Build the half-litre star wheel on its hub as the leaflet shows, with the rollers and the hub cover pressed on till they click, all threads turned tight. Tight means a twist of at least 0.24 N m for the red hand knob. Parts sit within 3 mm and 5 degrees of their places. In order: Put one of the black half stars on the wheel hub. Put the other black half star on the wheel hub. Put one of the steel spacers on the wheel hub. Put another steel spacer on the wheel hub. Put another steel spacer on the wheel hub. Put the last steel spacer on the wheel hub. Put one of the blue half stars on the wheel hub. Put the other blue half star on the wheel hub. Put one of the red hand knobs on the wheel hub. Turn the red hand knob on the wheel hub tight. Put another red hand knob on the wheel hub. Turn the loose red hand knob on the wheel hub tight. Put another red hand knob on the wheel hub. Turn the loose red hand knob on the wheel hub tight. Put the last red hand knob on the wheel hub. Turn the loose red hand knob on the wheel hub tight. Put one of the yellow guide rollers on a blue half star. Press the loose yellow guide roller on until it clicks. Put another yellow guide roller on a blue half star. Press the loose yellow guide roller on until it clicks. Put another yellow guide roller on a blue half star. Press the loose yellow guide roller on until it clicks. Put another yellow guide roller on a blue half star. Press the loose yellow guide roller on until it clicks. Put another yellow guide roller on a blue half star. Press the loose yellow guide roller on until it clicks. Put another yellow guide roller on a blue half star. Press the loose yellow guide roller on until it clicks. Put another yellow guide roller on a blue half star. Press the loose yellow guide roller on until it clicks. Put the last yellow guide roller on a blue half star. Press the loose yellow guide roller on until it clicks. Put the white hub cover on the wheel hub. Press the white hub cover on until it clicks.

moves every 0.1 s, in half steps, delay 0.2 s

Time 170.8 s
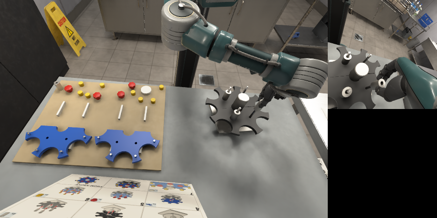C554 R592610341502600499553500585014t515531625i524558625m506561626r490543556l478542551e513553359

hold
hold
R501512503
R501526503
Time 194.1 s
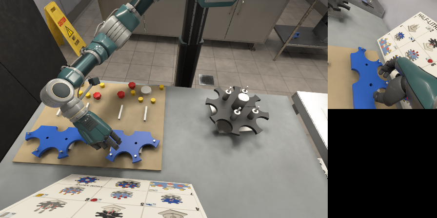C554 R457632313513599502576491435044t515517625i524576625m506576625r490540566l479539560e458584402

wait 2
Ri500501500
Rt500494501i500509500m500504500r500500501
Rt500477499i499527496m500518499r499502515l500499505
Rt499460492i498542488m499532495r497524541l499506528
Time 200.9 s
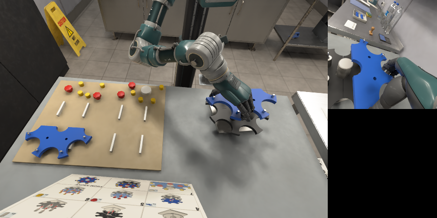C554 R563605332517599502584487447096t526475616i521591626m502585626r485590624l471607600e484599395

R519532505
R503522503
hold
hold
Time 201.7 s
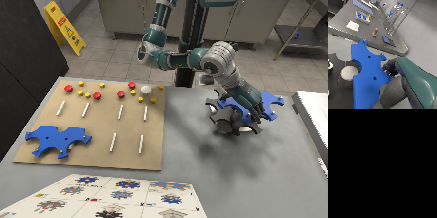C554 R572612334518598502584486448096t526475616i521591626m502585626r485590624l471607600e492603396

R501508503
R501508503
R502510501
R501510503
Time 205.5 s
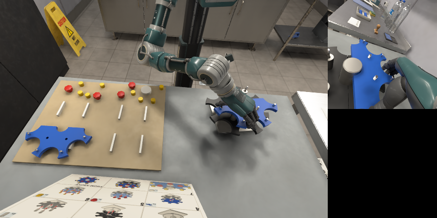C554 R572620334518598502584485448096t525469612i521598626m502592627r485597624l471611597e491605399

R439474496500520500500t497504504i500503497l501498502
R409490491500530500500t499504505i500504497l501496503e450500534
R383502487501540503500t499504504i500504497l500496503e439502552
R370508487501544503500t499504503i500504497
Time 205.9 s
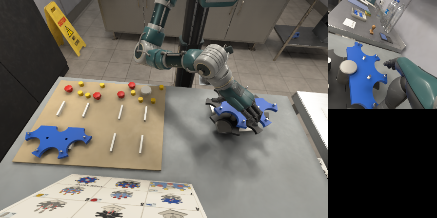C554 R565613333519598501580485442096t516465608i521612621m504614621r487616617l472616593e487604399

R365510484501546503500t500504503i500504497l500499501
R365514484502546501500t500505503l500499501
R365514484502546501500t502505504
R364514486501548503500t501505503l500500501e462494554
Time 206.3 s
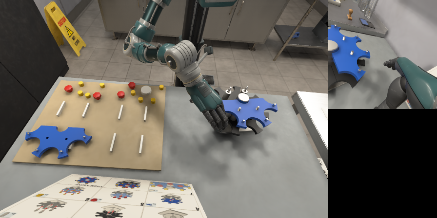C554 R539614330517598496560486421096t515471613i521613621m504615620r487616617l472613596e474603411

R364514486501548503500t500504502e472496551
R366516487504546501500e477494543
R365516484504546501500
R365516484501546503500
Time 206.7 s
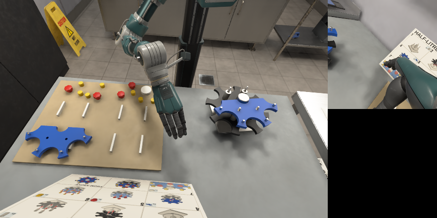C554 R511617326515599491530487405096t516478617i521613621m504615620r487616617l472612596e465602423

R366516485501546503500
R366516485502546501500
R366518485502546501500
R366518485502546501500
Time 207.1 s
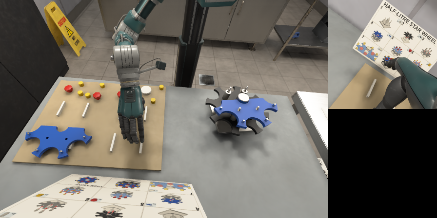C554 R478621322511599488494489401096t515479618i521613621m504615620r487616617l472612597e461600429

R366518485504546501500
R367518483504546501500
R367520483502546501500
R373522483501546503500
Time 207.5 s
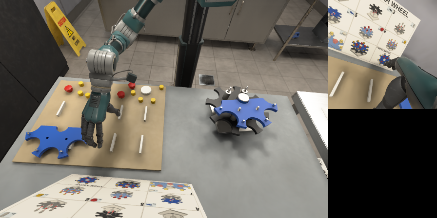C554 R453624319508599487466491407096t515479618i521613621m504615620r487616617l472612597e461599428

R389522487501540503500
R410524489502532501500
R443524493500520500500
R474524496499510502500
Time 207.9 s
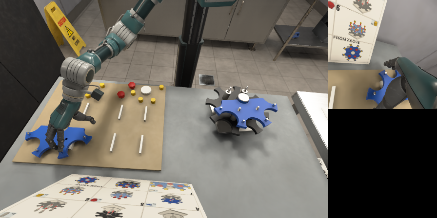C554 R426628315503599487438492422096t515479618i521613621m504615620r487616617l472612597e461597420

R496516500499504502500
hold
hold
hold
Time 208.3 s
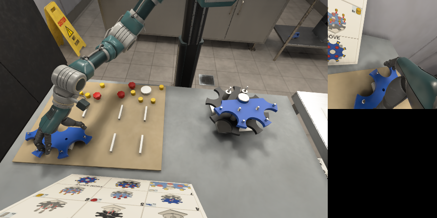C554 R418633314502599487431492429096t515479618i521613621m504615620r487616617l472612597e461596417

R502498501
R504504501
R506514500
R506526500
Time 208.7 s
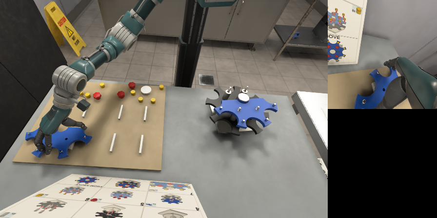C554 R418633314502599487430492429096t515479618i521613621m504615620r487616617l472612597e461596416

R504530500
R502530501
R501526503
R503518503
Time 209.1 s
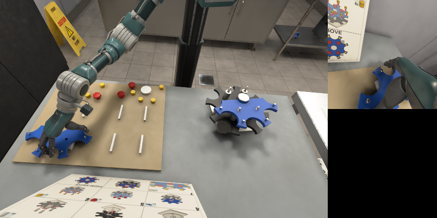C554 R418639313502599487431492429096t515479618i521613621m504615620r487616617l472612597e463597416

R503510503
hold
hold
hold
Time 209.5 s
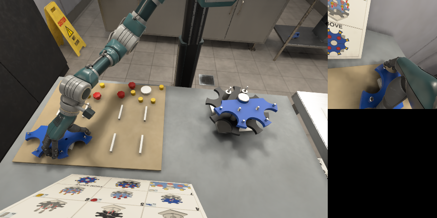C554 R418643313502599487431492429096t515479618i521613621m504615620r487616617l472612597e464598416

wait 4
Ri501492503m500482505r500484505
Ri501488504m500477504r500475506
Ri501475507m500479504r499475505
Ri501475505m500481502r500475501
Ri502474503m500482501r499475499
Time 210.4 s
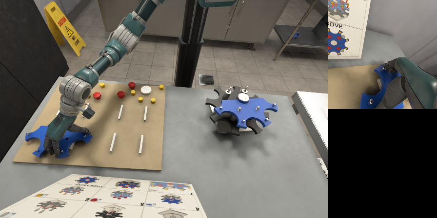C554 R418643313502599487431492429096t516478617i521600626m504594625r487596622l472612597e464598416

Ri503474503m500482500r498475499
Ri504474502m500480498r497475498
Rt492505502m500479497r498475497
Rt489507502i504478501m501478495r499475497
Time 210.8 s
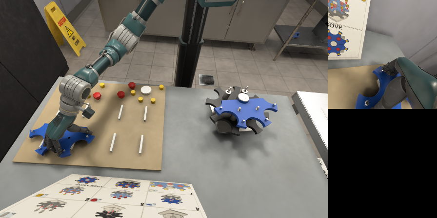C554 R418642313502599486431491429096t523474616i521594628m503585627r486588623l472612597e464598416

hold
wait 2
R503496503
R503488503
R503476503
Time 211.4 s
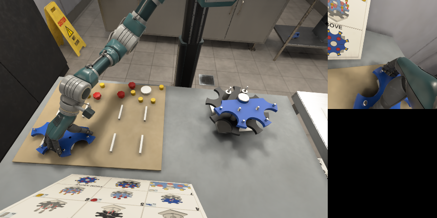C554 R418642313502599486431491428096t526472616i521592628m503582627r485586624l471612597e464598416

R501464503
R501458503
R501458503
R501464503
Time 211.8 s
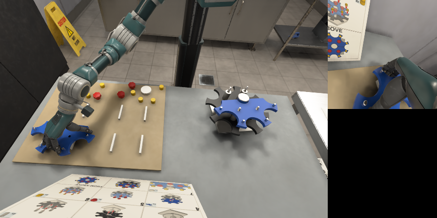C554 R419639313502599487431492429096t526472616i521592628m503582627r485585624l471612597e463597416

R501472503
R501482503
hold
hold
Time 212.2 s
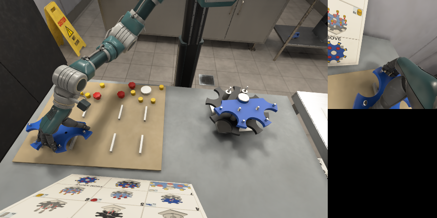C554 R418632313502599487430492429096t526472616i521592628m503582627r485585624l471612597e462596416

hold
R503482503
R509468505501496503500
R525456512499484502500
R545456522500470500500
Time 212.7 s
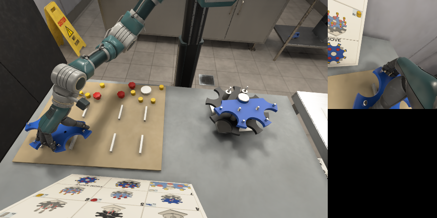C554 R418631313502599487430492429096t526472616i521592628m503582627r485585624l471612597e461596416

R568458530500456500500
R584466537499444502500
R596472539499438502500
R601474539500434500500
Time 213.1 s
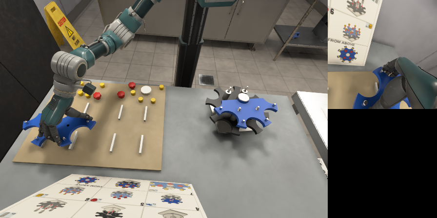C554 R427622317504599487446492417096t526472616i521592628m503582627r485585624l471612597e458595422

R603478539501434498500
R602480541500434500500
R602482541498434499500
R603482539498432499500
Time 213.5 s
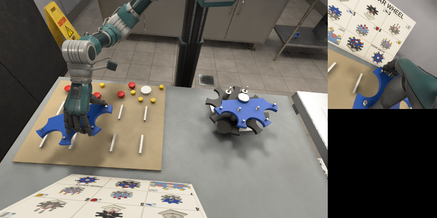C554 R447618324509599491488492401096t526472616i521592628m503582627r485585624l471612597e454594432

R603484539501432498500
R603484538500434500500
R603484538498434499500
R605484538498434499500
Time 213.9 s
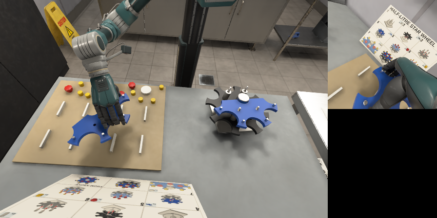C554 R468615333512599496535492407096t526472616i521592628m503582627r485585624l471612597e452592435

R603484539500434500500
R603484538500434500500
R605486538499434497500
R605486538499432497500
